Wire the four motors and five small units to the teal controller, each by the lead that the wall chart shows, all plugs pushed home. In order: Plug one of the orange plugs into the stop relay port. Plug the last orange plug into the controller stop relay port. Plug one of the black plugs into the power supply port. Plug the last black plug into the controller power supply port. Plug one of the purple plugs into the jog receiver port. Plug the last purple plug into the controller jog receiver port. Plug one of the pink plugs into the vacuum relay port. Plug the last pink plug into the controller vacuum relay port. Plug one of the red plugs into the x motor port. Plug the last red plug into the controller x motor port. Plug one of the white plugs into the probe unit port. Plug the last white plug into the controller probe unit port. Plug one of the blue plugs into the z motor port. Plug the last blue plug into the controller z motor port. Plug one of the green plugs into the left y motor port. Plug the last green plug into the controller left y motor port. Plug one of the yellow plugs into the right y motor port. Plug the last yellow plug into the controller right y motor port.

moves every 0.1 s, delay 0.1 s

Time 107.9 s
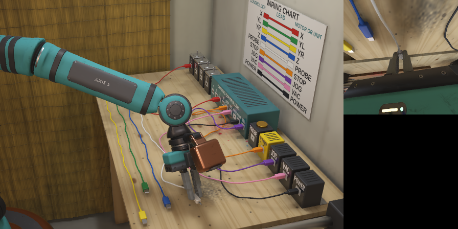C528 R516671464528585456585500553012

R532490568501465500500
R533493569501464499500
R534495569501464499500
R534494569501464499500
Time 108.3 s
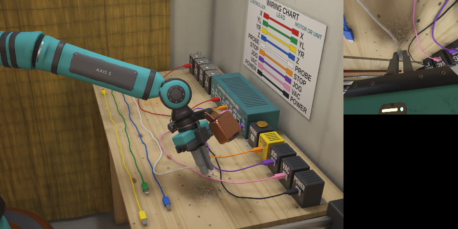C528 R526668484541585468561501579012

R535494568501464500500
R535495568501464500500
R534495567501464500500
R533499564502466500500
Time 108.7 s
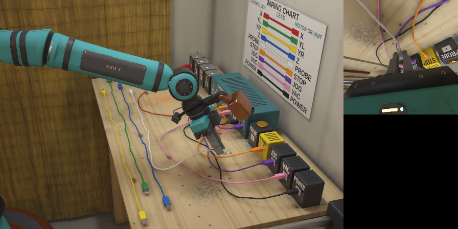C528 R539666510551586490518501598012

R532502559502468499500
R531509549502473499500
R528515538501478499500
R523519524501486500500
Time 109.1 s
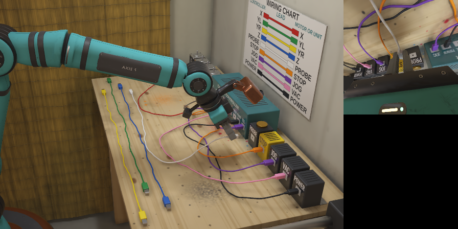C528 R549667527551586507486501599012

R517520514
R510514506
hold
hold
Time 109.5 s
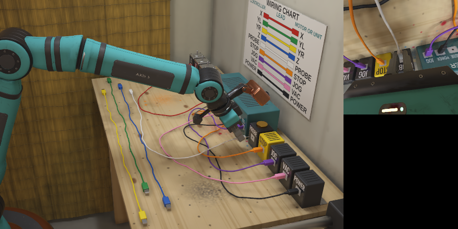C528 R556674534550586514474500596012

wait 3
R499499500
hold
hold
R502499500
R505499501
R507500502
